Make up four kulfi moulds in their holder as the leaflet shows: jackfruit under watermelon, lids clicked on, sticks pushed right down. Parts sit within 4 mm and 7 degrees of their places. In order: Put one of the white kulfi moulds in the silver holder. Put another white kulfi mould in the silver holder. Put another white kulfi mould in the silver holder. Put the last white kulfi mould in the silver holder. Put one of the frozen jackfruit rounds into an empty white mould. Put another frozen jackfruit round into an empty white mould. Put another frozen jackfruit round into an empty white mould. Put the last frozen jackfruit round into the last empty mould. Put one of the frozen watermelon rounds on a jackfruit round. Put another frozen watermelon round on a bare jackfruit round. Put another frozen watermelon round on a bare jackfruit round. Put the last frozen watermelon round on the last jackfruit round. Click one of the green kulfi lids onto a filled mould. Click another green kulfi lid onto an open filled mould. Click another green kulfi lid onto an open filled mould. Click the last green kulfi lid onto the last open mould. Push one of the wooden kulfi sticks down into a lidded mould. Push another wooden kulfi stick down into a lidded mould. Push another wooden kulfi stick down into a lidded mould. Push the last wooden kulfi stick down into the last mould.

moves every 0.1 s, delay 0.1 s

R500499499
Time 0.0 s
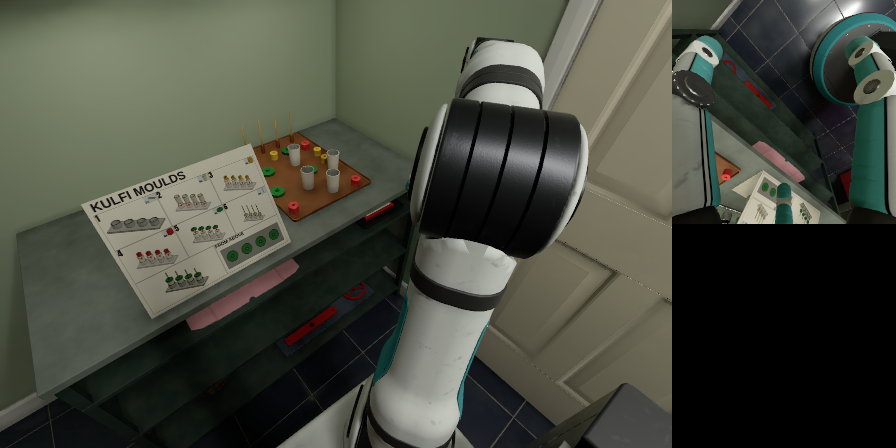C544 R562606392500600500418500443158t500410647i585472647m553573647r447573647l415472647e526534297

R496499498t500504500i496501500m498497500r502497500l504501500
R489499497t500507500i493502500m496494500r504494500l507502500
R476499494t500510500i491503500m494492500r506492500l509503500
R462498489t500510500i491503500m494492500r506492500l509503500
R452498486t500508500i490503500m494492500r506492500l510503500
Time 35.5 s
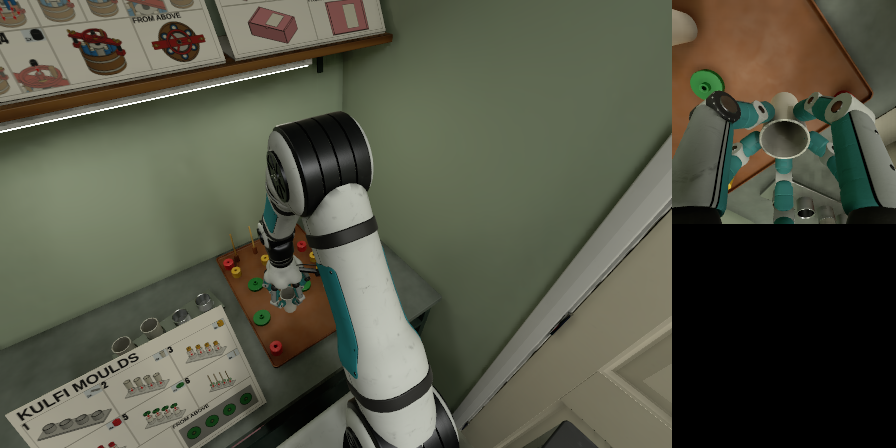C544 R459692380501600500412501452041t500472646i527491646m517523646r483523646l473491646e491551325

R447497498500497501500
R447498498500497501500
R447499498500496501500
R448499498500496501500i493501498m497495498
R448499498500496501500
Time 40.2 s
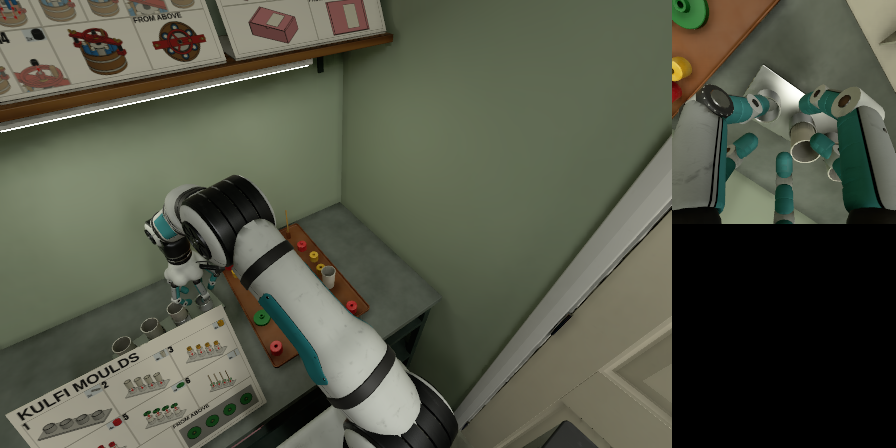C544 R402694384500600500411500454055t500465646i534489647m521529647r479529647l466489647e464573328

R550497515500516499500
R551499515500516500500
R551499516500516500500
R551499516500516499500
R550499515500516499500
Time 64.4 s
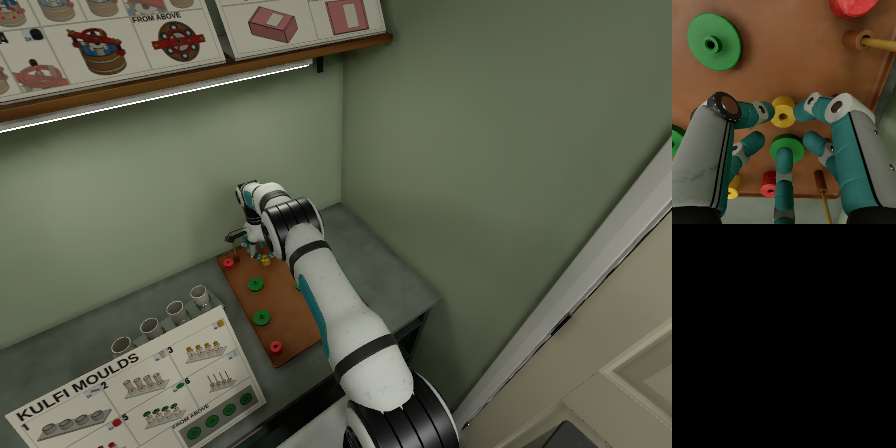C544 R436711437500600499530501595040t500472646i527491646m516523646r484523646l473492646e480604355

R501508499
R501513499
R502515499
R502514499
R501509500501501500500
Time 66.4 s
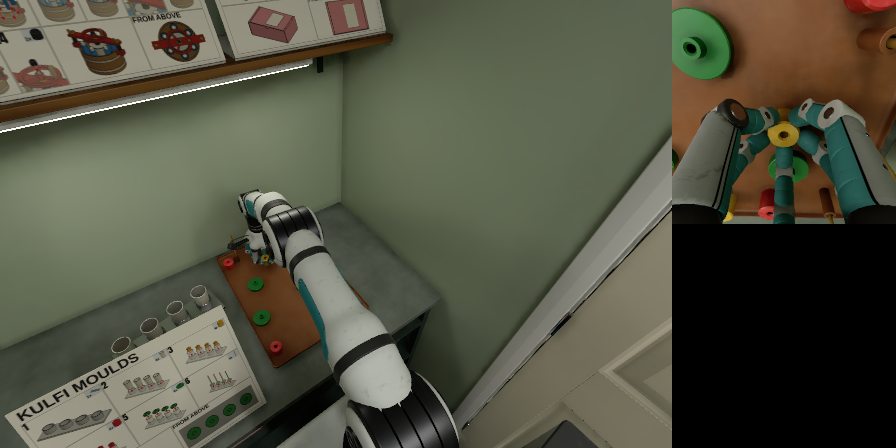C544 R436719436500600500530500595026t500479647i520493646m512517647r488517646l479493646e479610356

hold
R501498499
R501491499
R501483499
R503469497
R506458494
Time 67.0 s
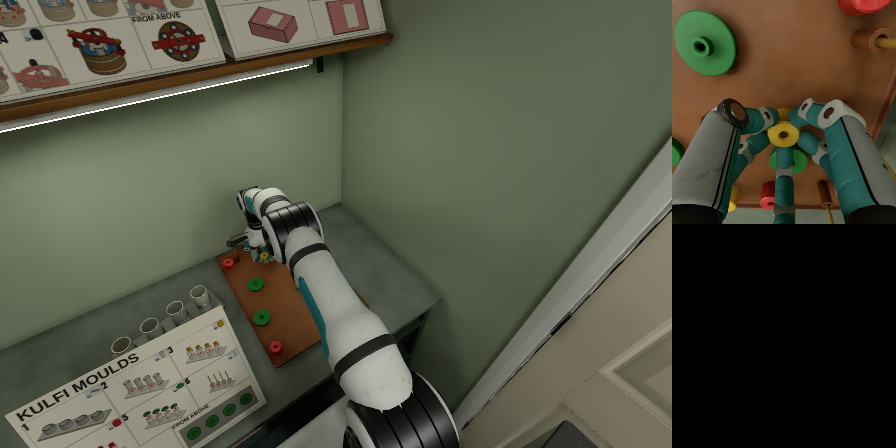C544 R436712436500600500530500595026t500479647i520493646m512517646r488518646l479493646e480603355

R506455489
R502460483
R489470473500498499500
R477480463499497499500
R468489458499497500500i495502497r503494497
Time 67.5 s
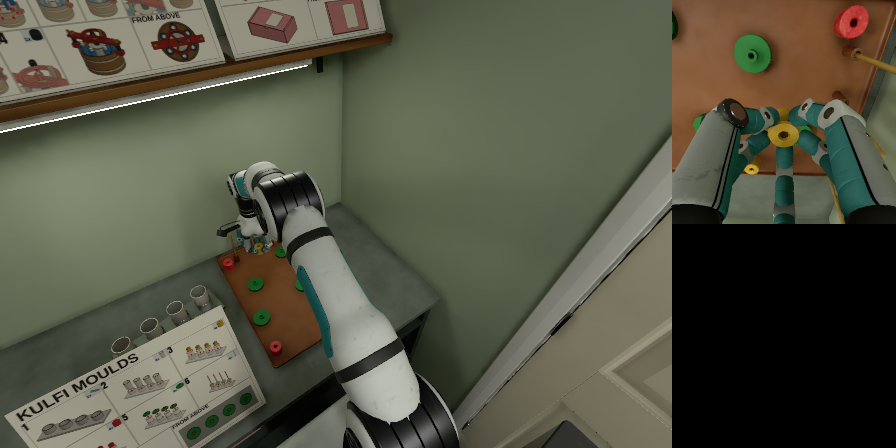C544 R432694424500600500528500596026t500479647i520493646m512517646r488518646l479493646e479582347

R465494459500497500500
R464498459500497500500
R464499459
R465499459499498500500
R465498459499497500500
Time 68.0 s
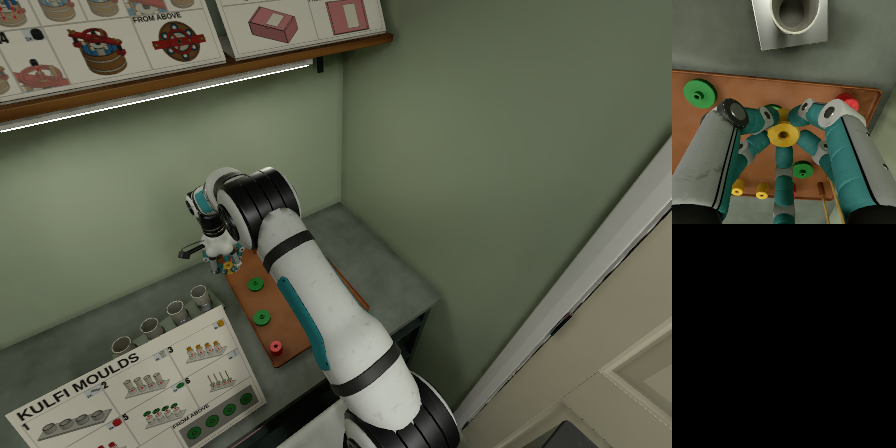C544 R412693402501600500523500597026t500479647i520493646m512517646r488517646l479493646e470576336

R464498459500497501500
R464499459500497501500
R464500460500497500500
R462500462500497500500
R460501464499497501500
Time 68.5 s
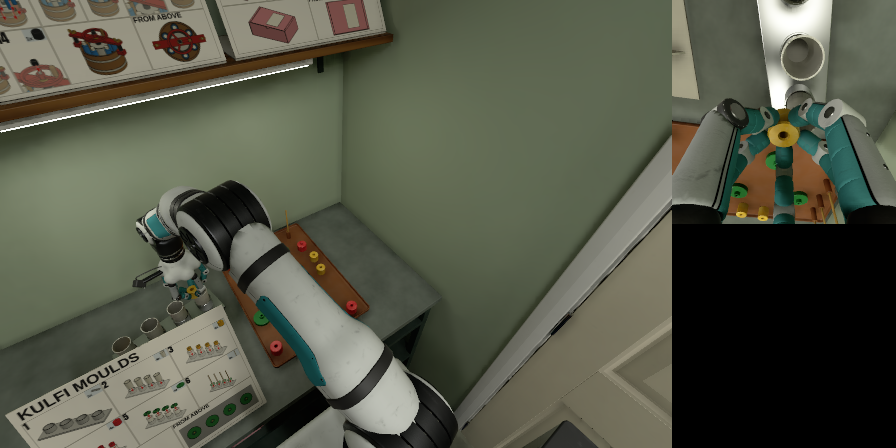C544 R391693380501600500518499598026t500479647i520493646m512517646r488517646l479493646e460576326

R459502467499497501500
R460502469
R462502473500498501500
R473501480
R484500488500499500500
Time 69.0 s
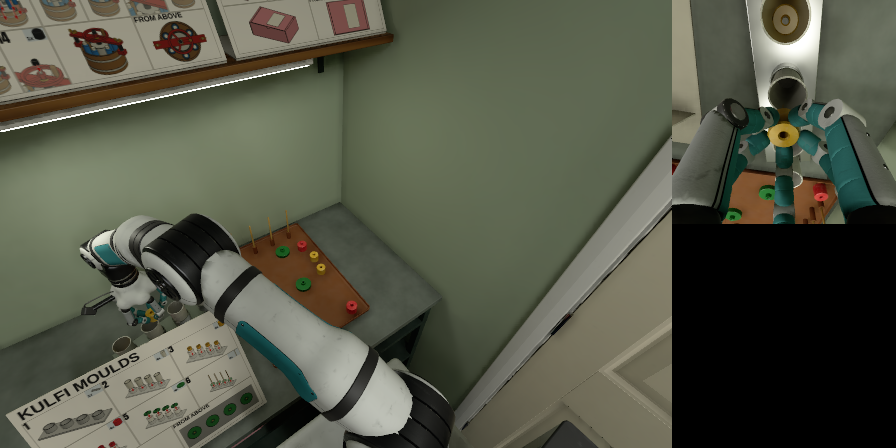C544 R371694365500600500514500599026t500479647i520493646m512517646r488517646l479493646e450585320

R493499495i496503498m498495498r503494497
R499499499500500501500
R502499500
hold
hold
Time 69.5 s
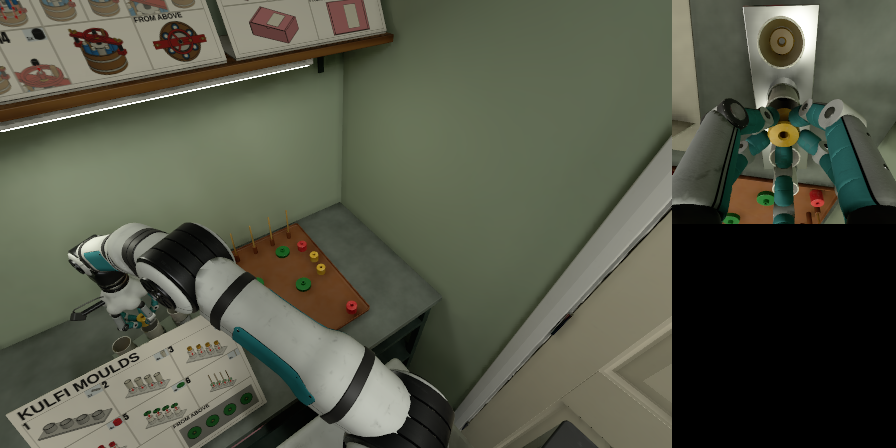C544 R369695363500600500514500599026t500479647i520493646m512517647r487517646l479493646e449587319

hold
R502498500
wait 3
R502503500
R502508501
R502512500
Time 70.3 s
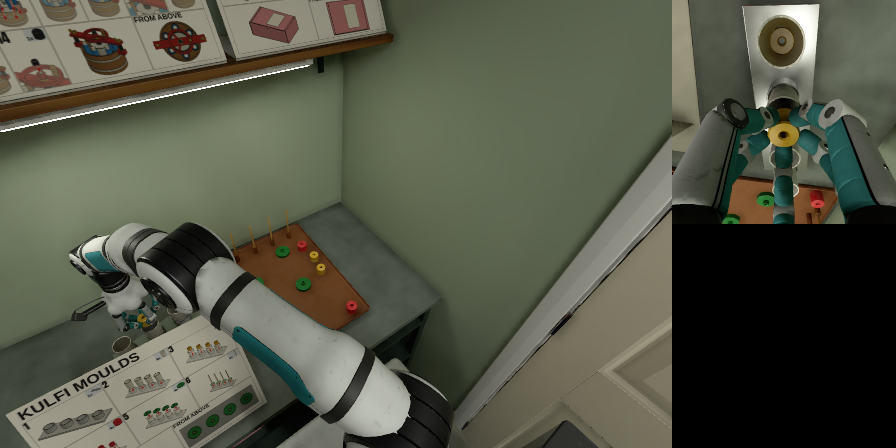C544 R369696364500600500513500599026t500479647i520493646m512517647r487517646l479493646e449588319

R502512500
R502511499
R502508500t500503499i497501499m498496498r503496498l503502499
R502504500t500501499i499500499m499499499r501499499l501501499
Rt500499500i501500500m500501500r499500500l499500500
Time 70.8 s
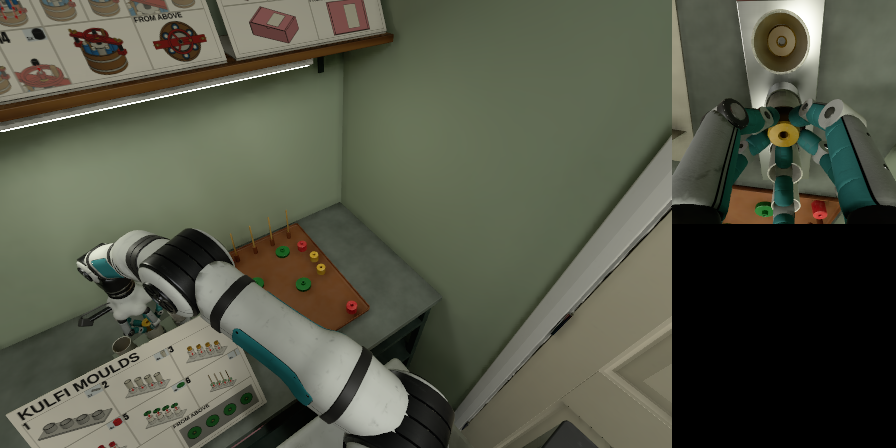C544 R369702364500600500514500599026t500479647i520493646m513517647r488517646l479493646e448590320

R501499499r499500500
Rt500499500i501500500m501501500r499501500l499499500
Rt500499500i501500500l499499500
Rt500496500i504499500m503503500r498503500l496499500
Rt500495500i505498500m503504500r497504500l495499500
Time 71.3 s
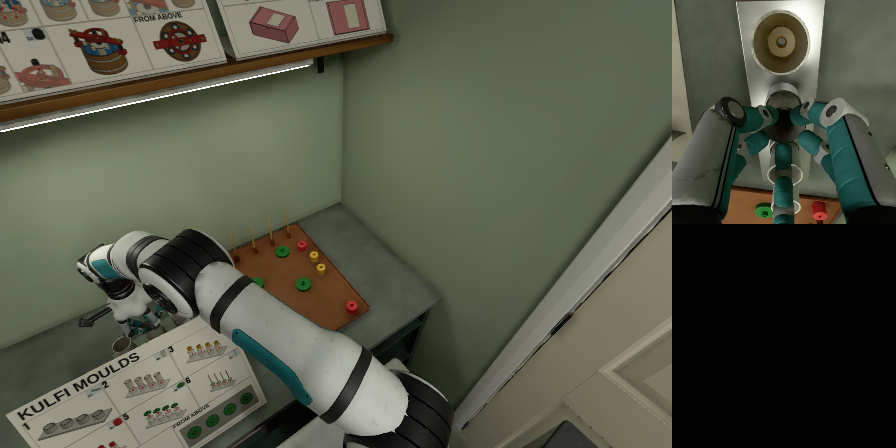C544 R369702364500600500514500599030t500477647i522493646m513519647r486518647l477493646e448591320

Rr498504500l497499500
hold
hold
hold
R505494502l499500500
R511490505500501501500
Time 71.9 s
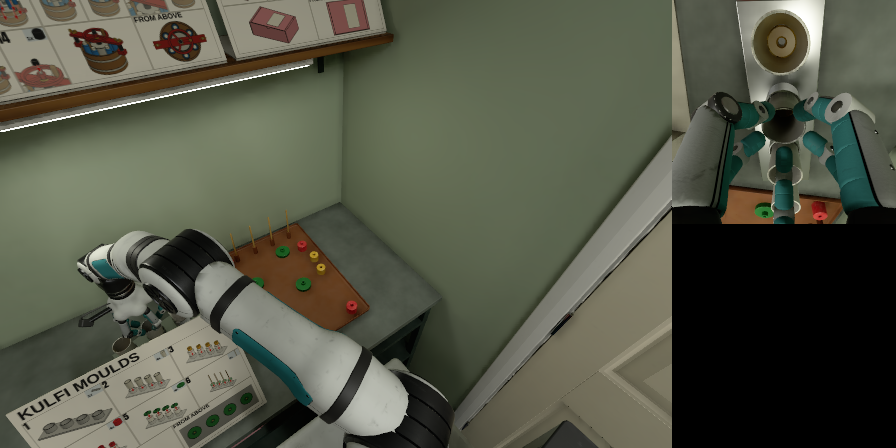C544 R369702364500600500513500599039t500472647i527491646m516523647r484523647l474492646e448590320

R523490511500503501500
R534492517500504500500
R542493522500506500500
R545495523500507500500
R546497524500507500500
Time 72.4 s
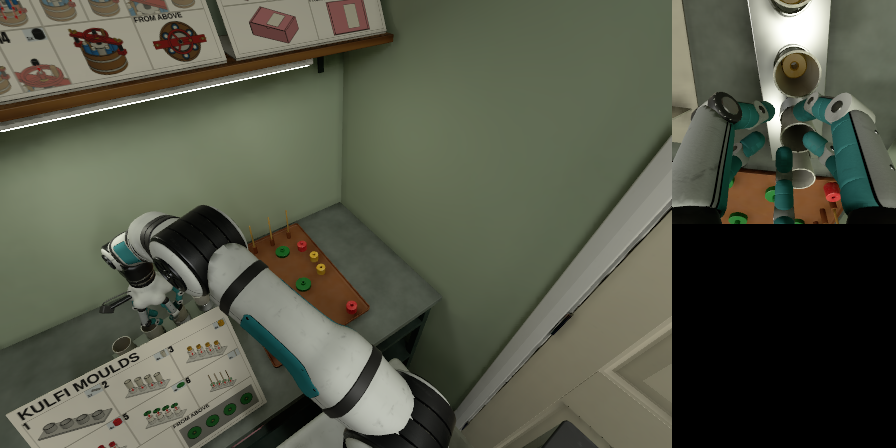C544 R383698371499600500520500598039t500472647i527491646m516523647r484523647l473492646e455580323

R546498524500507499500
R547498524500508499500
R547499524500508500500
R546499524500508500500
R546499524500508499500
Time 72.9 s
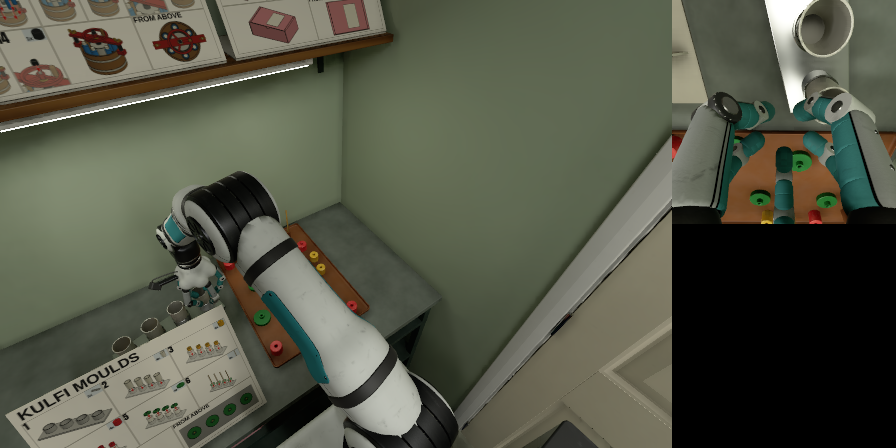C544 R410698386499600500535501594039t500472647i527491646m516523647r484523647l473492646e469570331

R546499524500508499500
R546499524500508500500
R546499524500508500500
R547499523500508500500
R547499524501508500500
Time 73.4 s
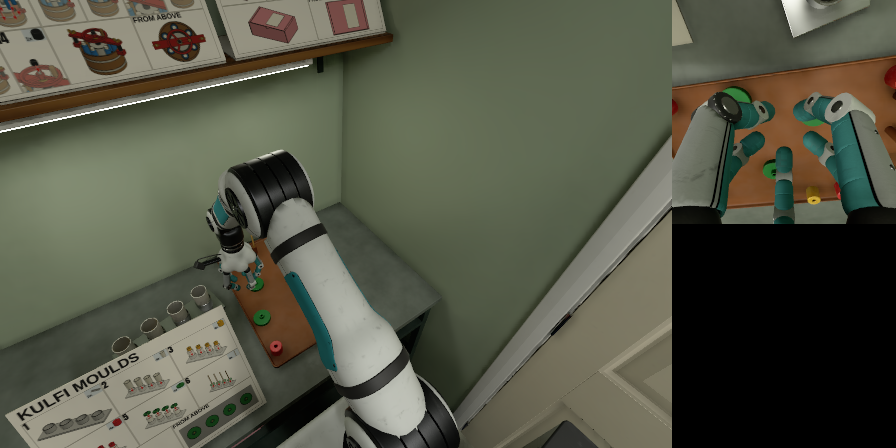C544 R432698398499600500548501588039t500472647i527491646m516523647r484523647l473492646e478568336

R546500524501508499500
R546501524500508499500
R546503524500508500500
R545506524500508500500
R545508523500508500500
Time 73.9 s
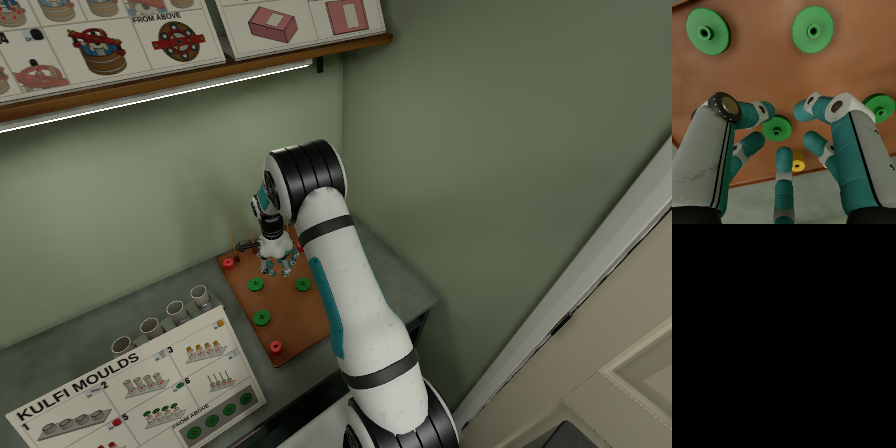C544 R459699412499600500562501579039t500472647i527491646m516523647r484523647l473492646e492568344

R545509523500508500500
R544510523500507499500
R540513521501507499500
R534515517501506500500
R521515510
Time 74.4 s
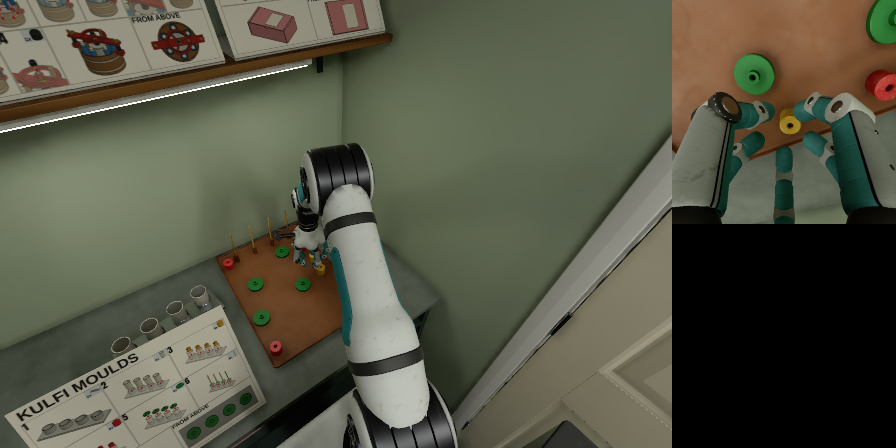C544 R482706425499600500572501569039t500472647i527491646m516523647r484523647l473492646e502575352

R509512504500501500500
R502507500
hold
hold
hold
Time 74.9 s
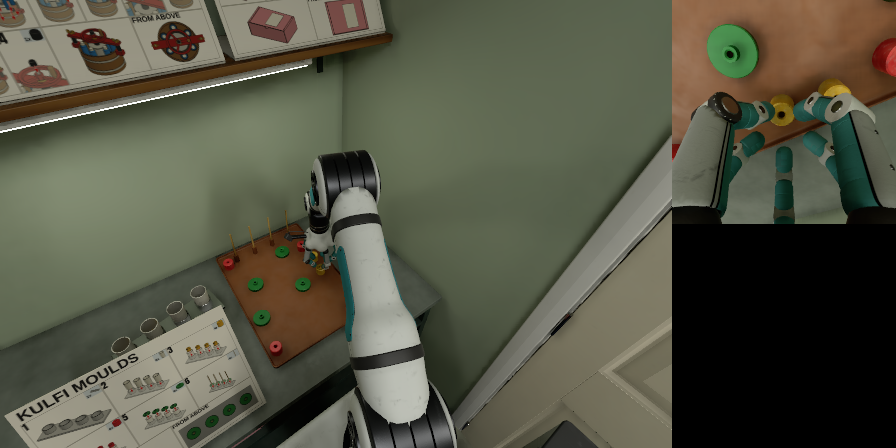C544 R486710427499600500574501568039t500472647i527491646m516523647r484523647l473492646e503578354

hold
R500500498
hold
hold
R500499499
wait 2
R500503499
R500507498501500499500
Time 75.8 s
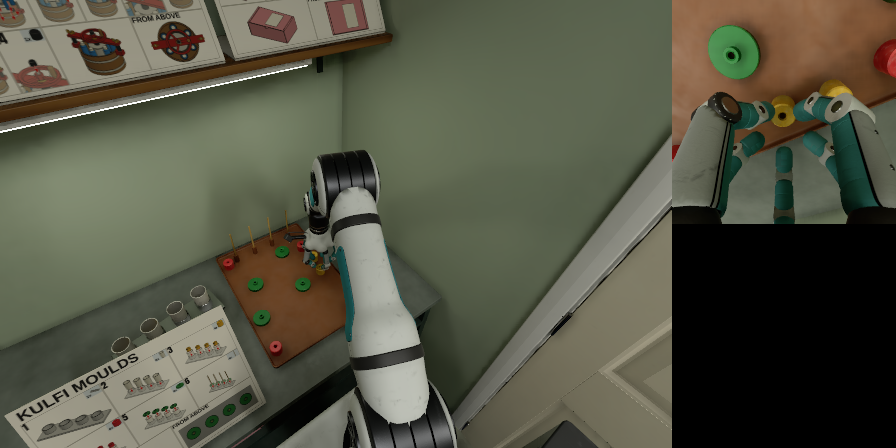C544 R486711426499600500574501568039t500472647i527491646m516523647r484523647l473492646e503578354

R500513498
R500516499
R500514499500501500500
R500510498
R500504499
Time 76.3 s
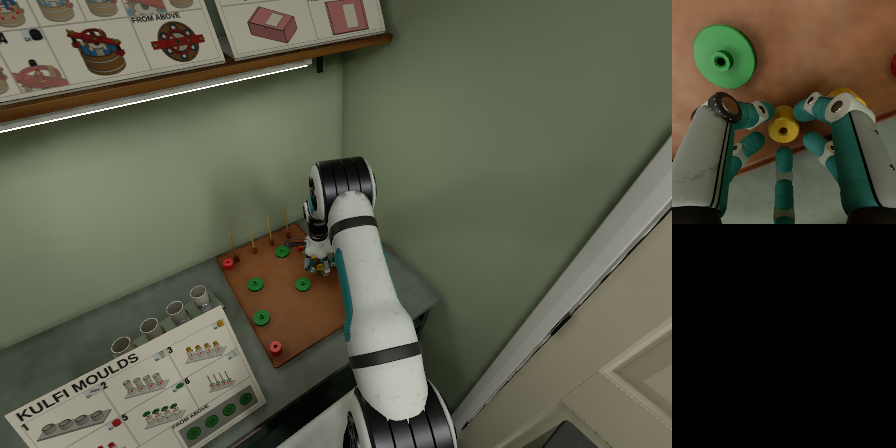C544 R485719426500600500574500567039t500472647i527491646m516523647r484523647l473492646e502583356

hold
R501499499
Rt500502500i499500500m499498500r501499500l501500500
Rt500505500i496502500m497496500r503496500l504501500
Rt500505500i493503500m497496500l508502500
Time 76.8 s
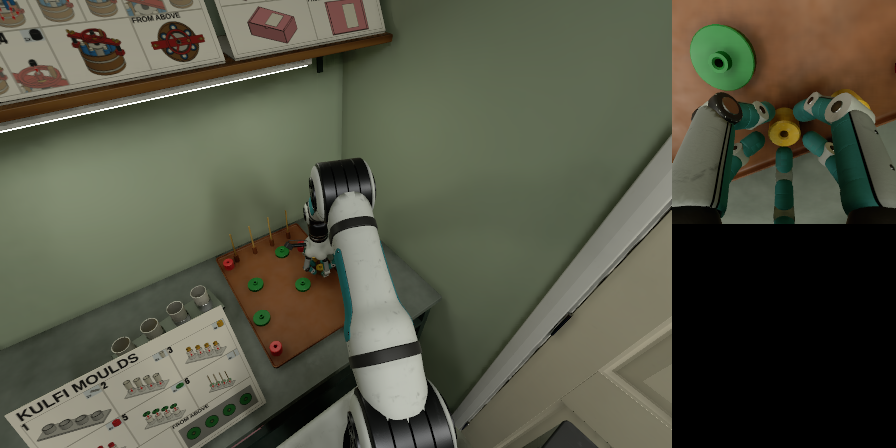C544 R486719426500600500574500567036t500474647i526491646m515521647r485522647l474492646e502583357

Rt500505500i496501500m497496500r503496500l504501500
Rt500505500i496501500m497495500r503496500l504501500
Rt500501500i499500500m499499500r500499500l501500500
Rt500503498i495502498m497495497r503496498l506502498
Rt500504497i495502497m496495496r503495496l506502497
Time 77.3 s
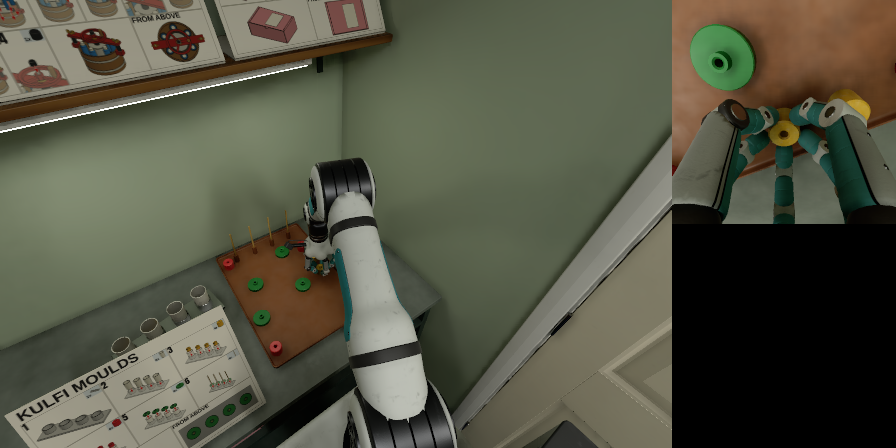C544 R486719426500600500574500567028t500478647i521493647m513518647r487518647l479493647e502583357

Rr503495497
hold
hold
R500492499m498495498
R500485499
R497477498
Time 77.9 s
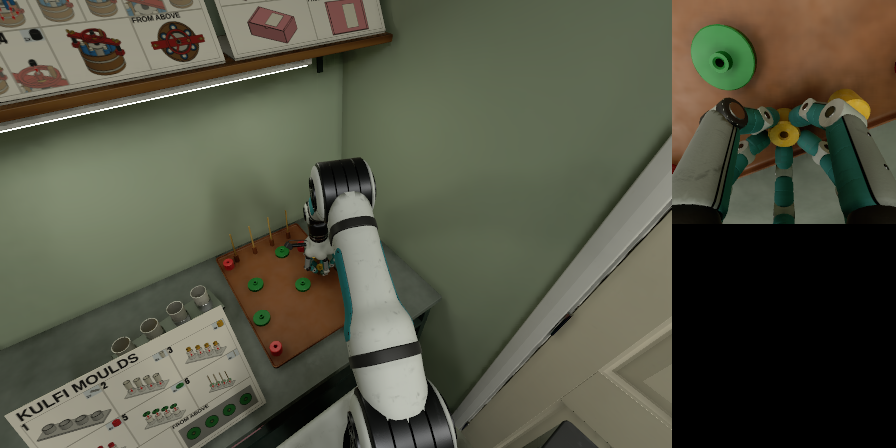C544 R485717426500600500574500567026t500479646i520493646m512518646r488517646l480493646e502581355

R492473495500499500500
R480471490500497500500
R468472484500496500500
R461472481499496500500
R459474480499496500500
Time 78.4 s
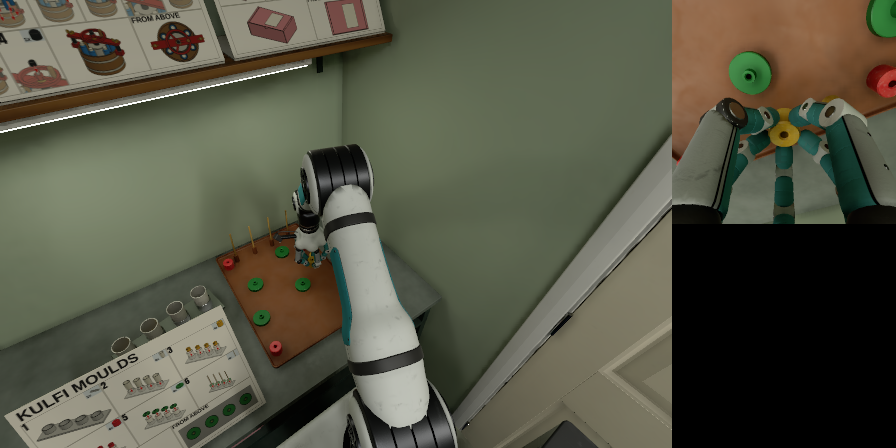C544 R475703421500600500571500570027t500479646i520493646m513518646r488517646l480493646e497570348

R457478479500496500500
R456483478500496500500
R454488478499495500500t500503499r503496498l504503498
R454491478499495500500
R454495477500496501500
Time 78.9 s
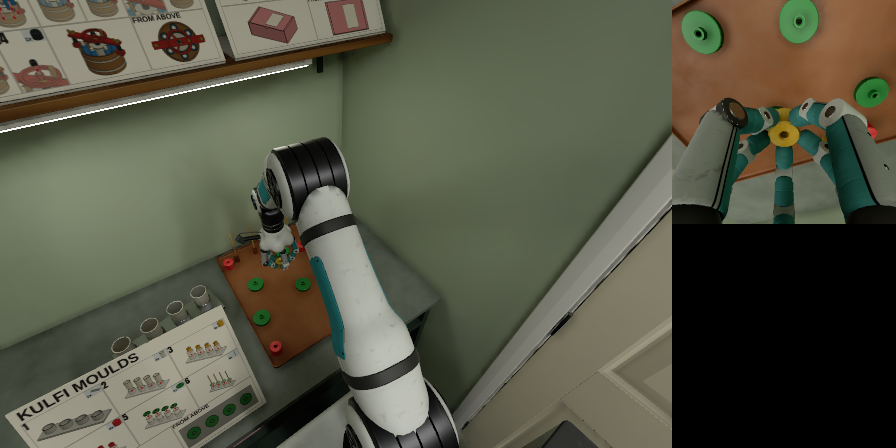C544 R450693410501600500565500576027t500479646i520493646m513518646r488518646l480493646e486566340

R453497477500496501500
R453498477500495500500
R454499477499495500500
R454499478499496501500
R454499478500496501500
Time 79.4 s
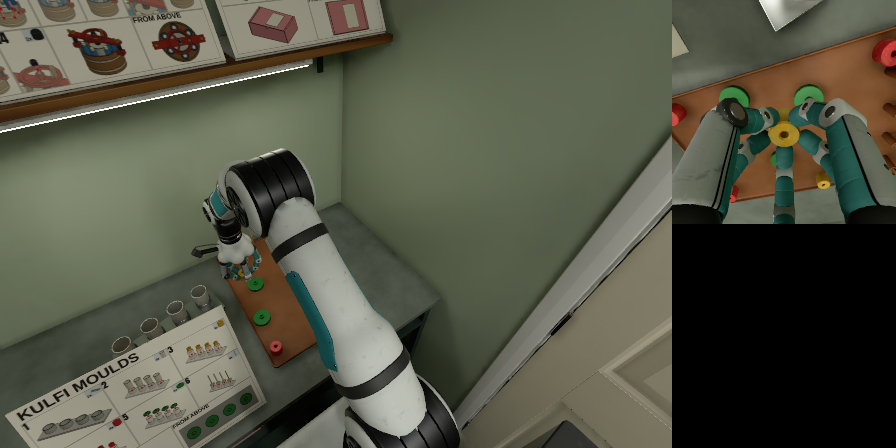C544 R424692397501600499558500581027t500479646i520493646m513518646r488518646l480493646e474569334

R454500477500496501500
R454501477500495501500
R454502477500495500500
R454501478500496500500
R457501479500496501500
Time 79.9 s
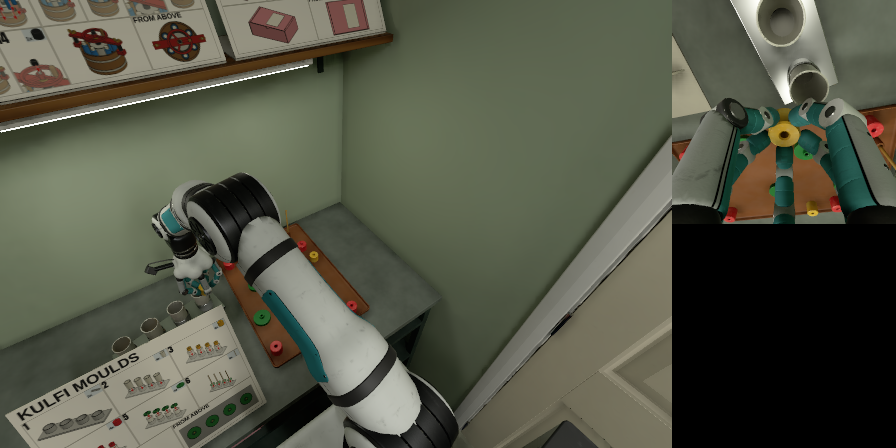C544 R400693386501600500552500586027t500479646i520493646m513518646r488518646l480493646e464575329

R462502481499496501500
R472501486
R483500491500499501500
R493499496m497495497r501496498
hold
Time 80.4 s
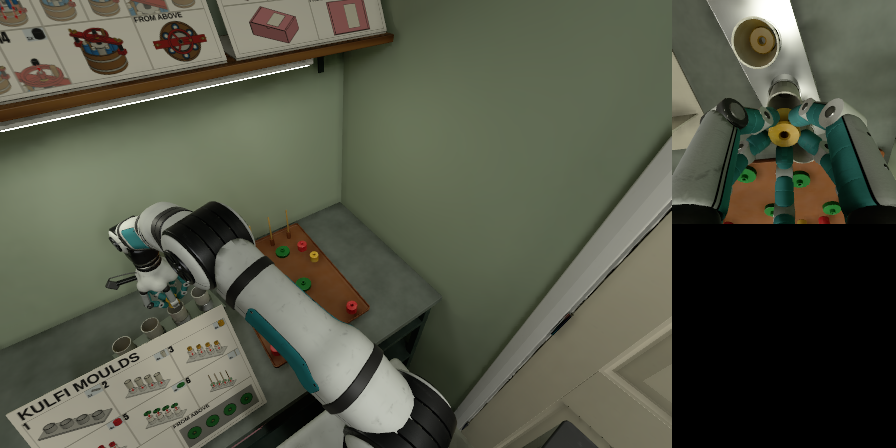C544 R382695377501600499547500588027t500479646i520493646m513518646r488518646l480493646e455583325

hold
hold
hold
R502499500
R503499501
hold
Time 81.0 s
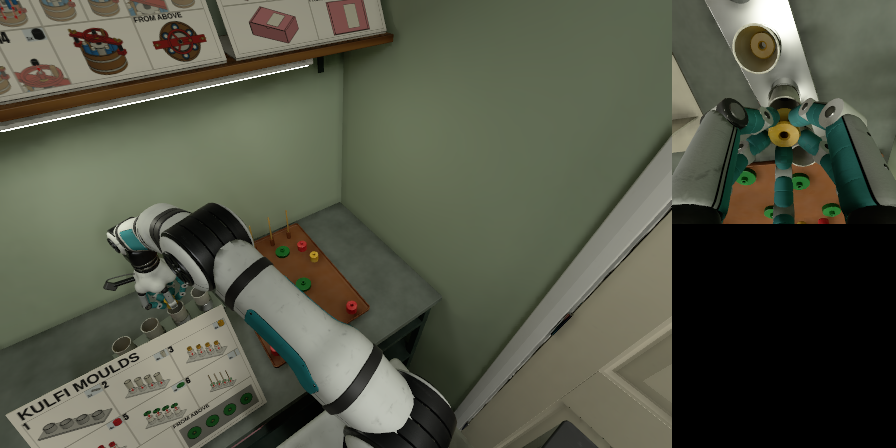C544 R382695378500600499547501588027t500479646i520493646m513517646r487517646l480493646e455583326

R502498500
hold
hold
R501504499500499500500
R501509499
R501512499500500500500
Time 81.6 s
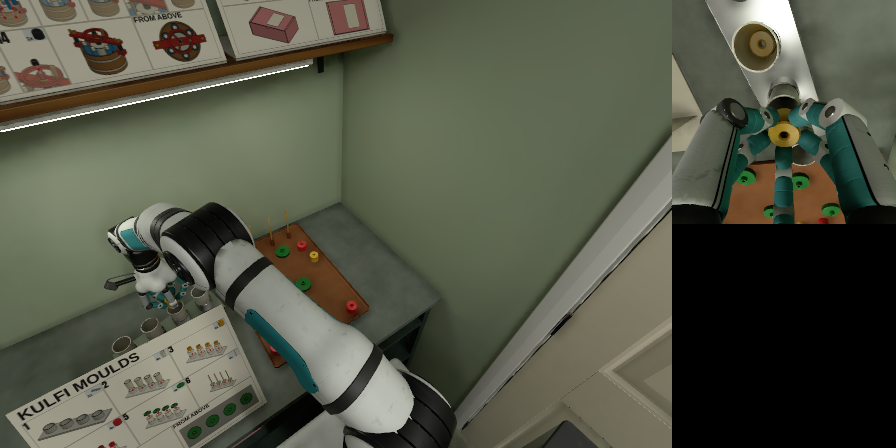C544 R382696377501600499546501589027t500479646i520493646m513517646r487517646l480493646e455585326

R501512500r503496498
R501511500
R501509500500500500500t500502499i497502499m497497499r502497499l504502498
Rt500501500i499501500m499499500r501499500l501501500
R502501499t500499500i501500500m501500500r499500500l499500500
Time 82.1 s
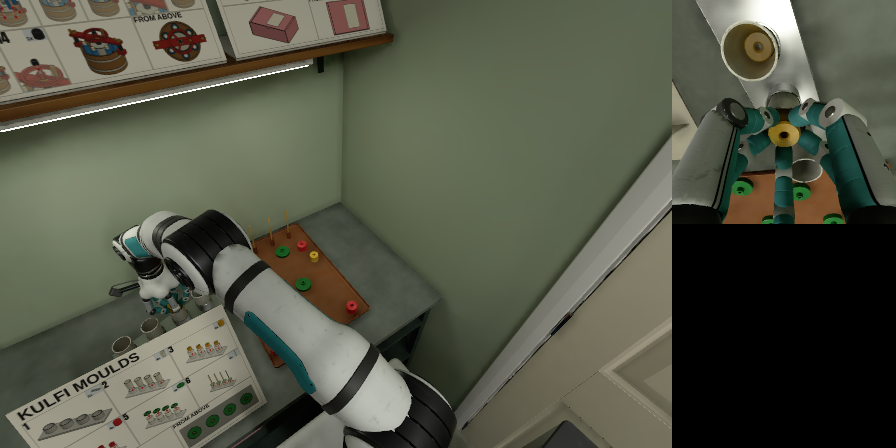C544 R382702378501600499547500589027t500479646i520493646m513518646r487518646l480493646e454588327

hold
Rt500499500m501501500r499501500l499500500
Rt500499500i501499500m501501500l499500500
Rt500497500i503499500m502503500r498503500l497499500
Rt500496500i504499500m503504500r498503500l496498500
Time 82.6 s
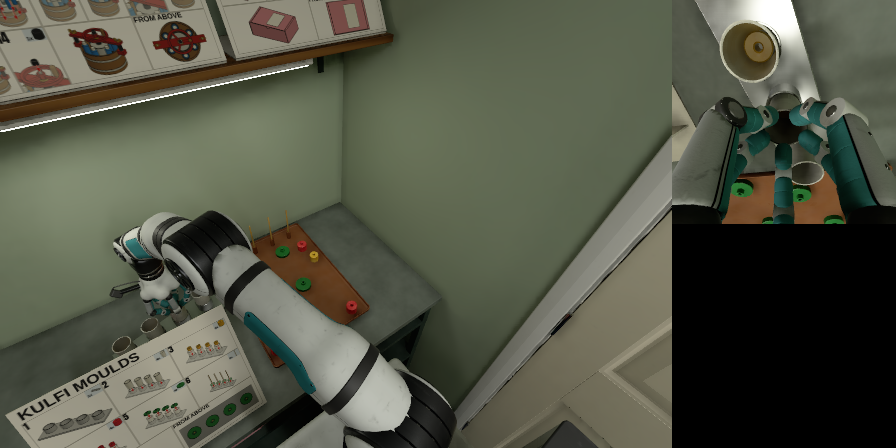C544 R382702377501600499547500589030t500477646i522492646m514519646r486519646l478493646e453588327

Ri502499500m503504500r498503500l497499500
Rm502504500
Rt500498500m501501500l499500500
Ri501500500l499500500
Ri502500500
Rr500501500l499500500
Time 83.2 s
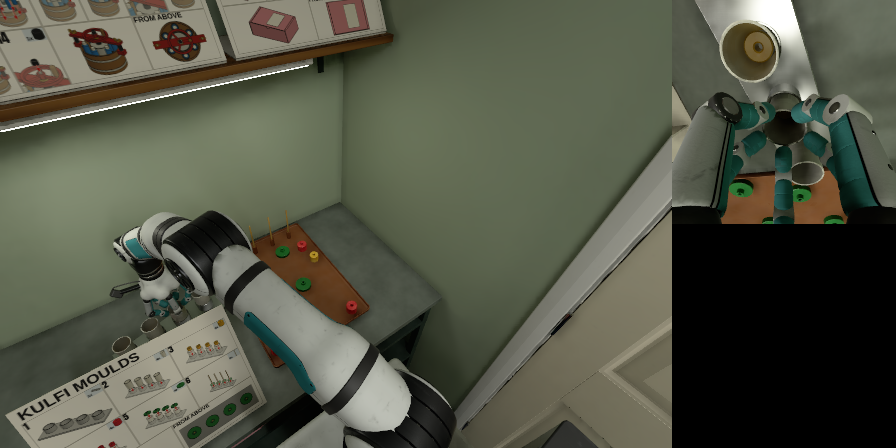C544 R382702377501600499547500589039t500472646i526491646m517523646r484522646l474492646e454588327

hold
R502498500
R505494502500501500500
R511490506500502500500i501500500
R523489514500504500500
R535491522500507500500
R542494526500509500500
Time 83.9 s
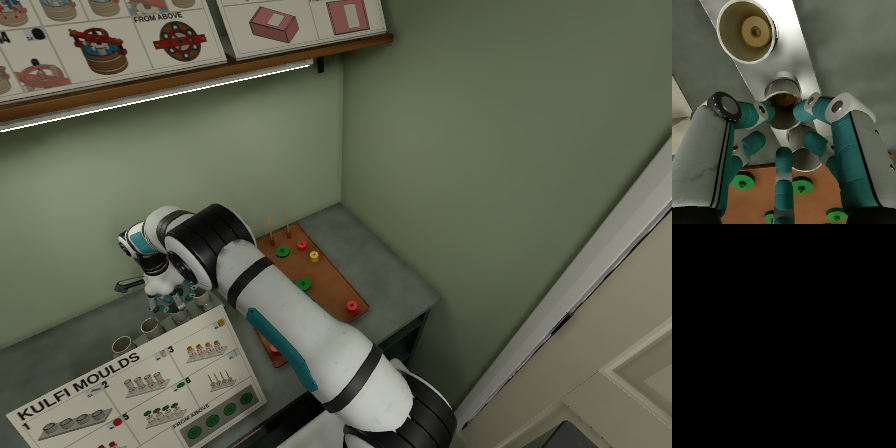C544 R389699382501600499551500586040t500472646i527491646m517522646r484523646l474492646e459582329

R545496528500510500500
R546497529500511500500
R547498529500512500500
R546498529501512500500
R546499528501512500500
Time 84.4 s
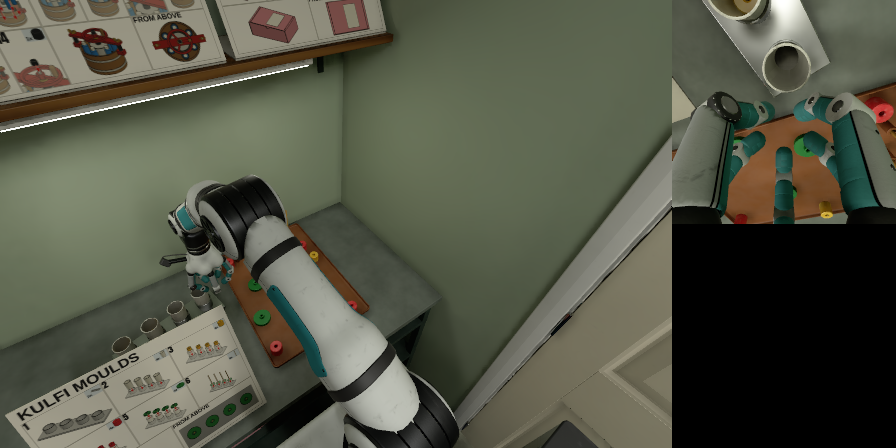C544 R413698398500600499567501574040t500472646i527491646m517522646r484523646l474492646e470576337

R546499528500512500500
R546499529500512500500
R546499529500512499500
R546499529500512499500
R546500529501512500500
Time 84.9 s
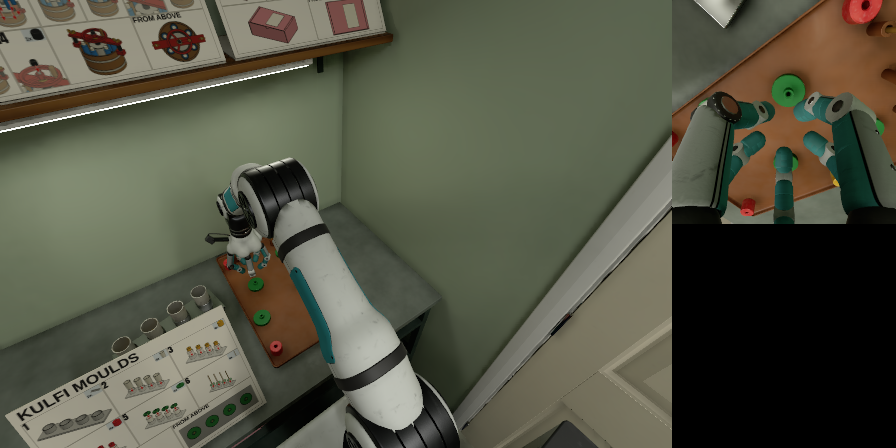C544 R437698413500600499583500556040t500472646i527491646m517522646r484523646l474492646e482575344

R546501528501512500500
R546504528500512500500
R546506528500511500500
R545508528501511499500
R544511527501511499500
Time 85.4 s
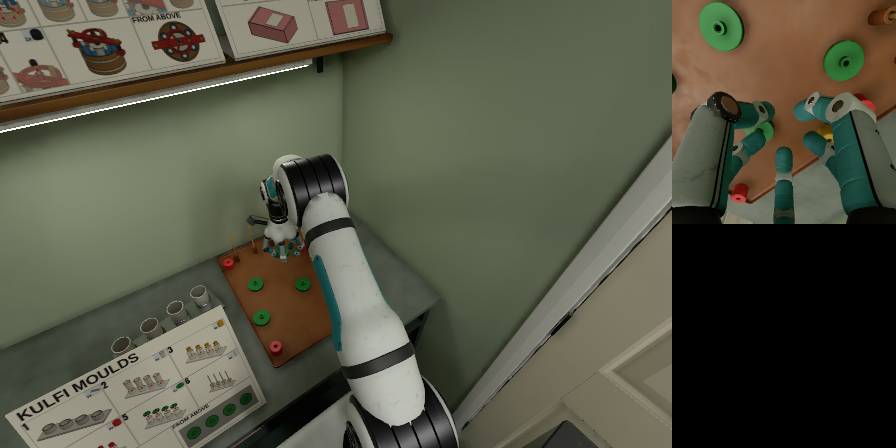C544 R459700428499600499592501539040t500472646i527491646m517522646r484523646l474492646e491578351

R540514525500511500500
R535516522500509500500
R522515513501505500500
R510513505501502500500
R503507500
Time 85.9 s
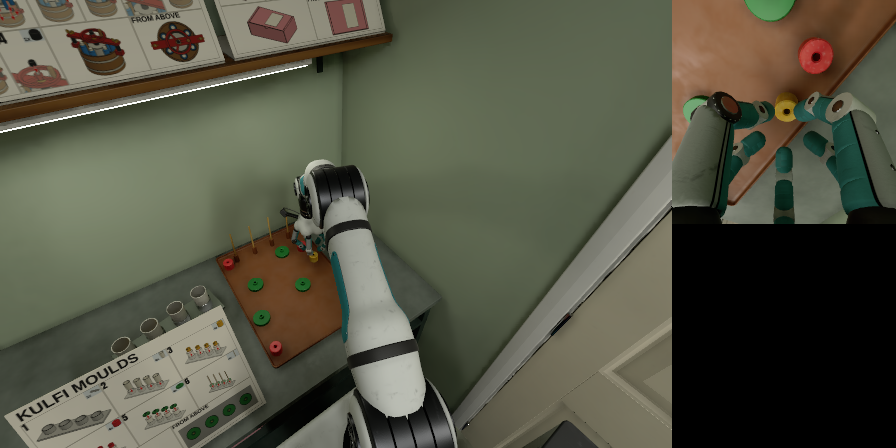C544 R478708440500600499597501522040t500472646i527491646m517522646r484523646l474492646e500588358

R501502499
hold
hold
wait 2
R499499498
hold
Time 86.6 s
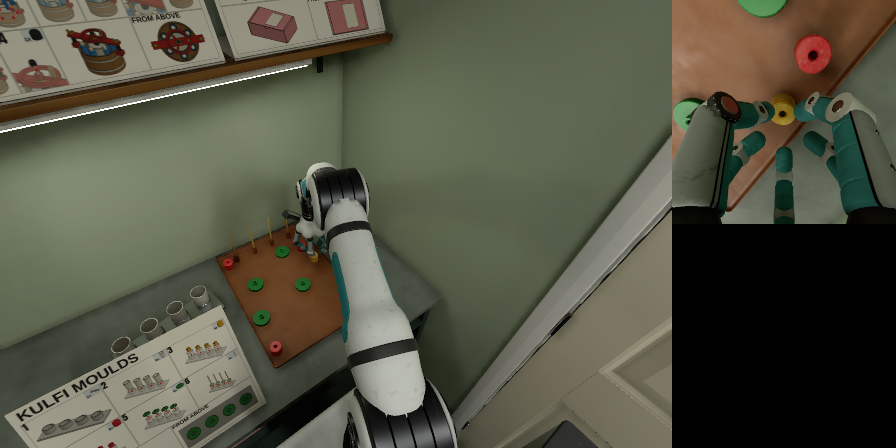C544 R479710440500600500598500522040t500472646i527491646m517522646r484523646l474492646e500589359

hold
hold
R500503499500501500500
R500508499
R500514499
R500517500
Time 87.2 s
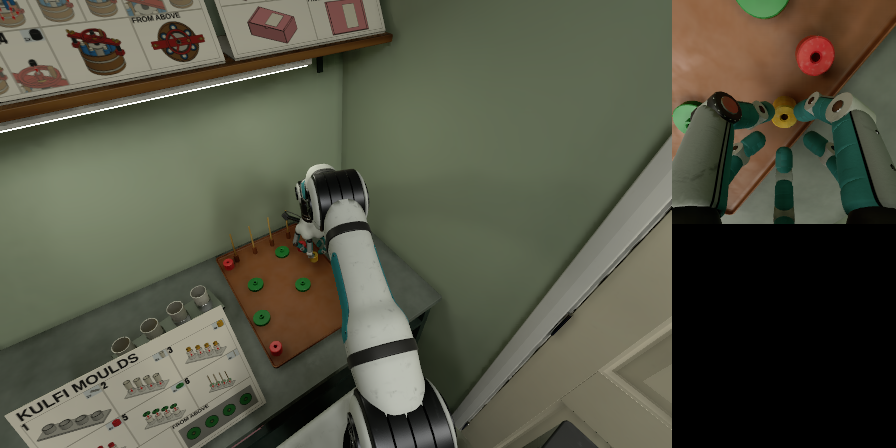C544 R479713440500600499598500521040t500472646i527491646m517522646r484523646l474492646e499592360

R500515500
R501510499
R501504499
hold
hold
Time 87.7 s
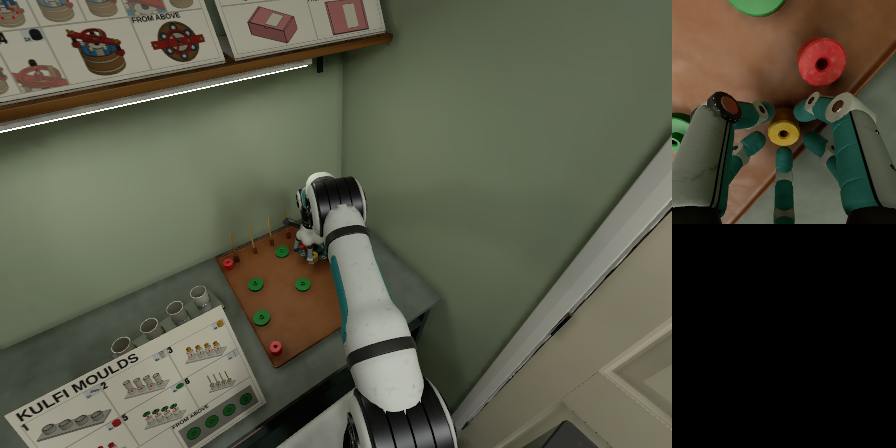C544 R479719440500600500598500521040t500472646i527491646m517522646r484523646l474492646e499595361

Rt500503500i498501500m498498500r502498500l503501500
Rt500505500i495502500m496496500r503496500l504501500
Ri492503500m495493500l504501500
Rt500505500i496501500m498497500r503496500l504501500
Rt500505500i496501500m498496500r503496500l504501500
Rt500501500i496501500m500499500r503496500l504501500
